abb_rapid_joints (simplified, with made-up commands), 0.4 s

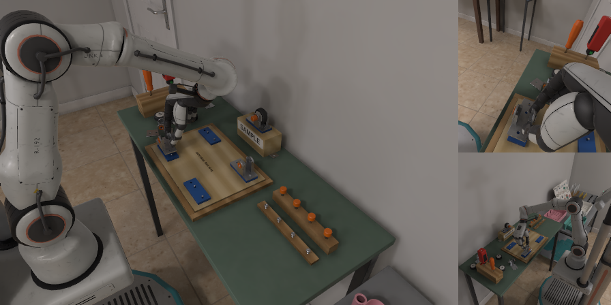R joints -5 13 107 11 96 -119, 440 184 81, -38 1 -93, 3 100 0, 9, tips 22 45 176, 22 88 178, 10 64 89, -15 61 79, -31 60 72. Torso joints 356. Base. Camera 185 -621 665, 39 68 -62, 85 -52 -3
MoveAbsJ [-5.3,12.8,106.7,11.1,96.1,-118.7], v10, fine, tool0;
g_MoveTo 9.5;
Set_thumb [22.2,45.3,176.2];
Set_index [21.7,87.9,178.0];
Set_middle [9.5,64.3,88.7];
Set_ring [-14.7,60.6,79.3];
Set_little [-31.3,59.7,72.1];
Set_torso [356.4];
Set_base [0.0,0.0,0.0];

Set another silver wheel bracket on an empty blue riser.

MoveAbsJ [-5.2,14.5,105.9,10.8,97.4,-122.5], v20, fine, tool0;
g_MoveTo 0.0;
Set_thumb [24.9,74.2,166.2];
Set_index [26.4,59.6,167.8];
Set_middle [9.4,63.6,89.0];
Set_ring [-14.2,60.3,79.3];
Set_little [-30.7,59.6,72.3];
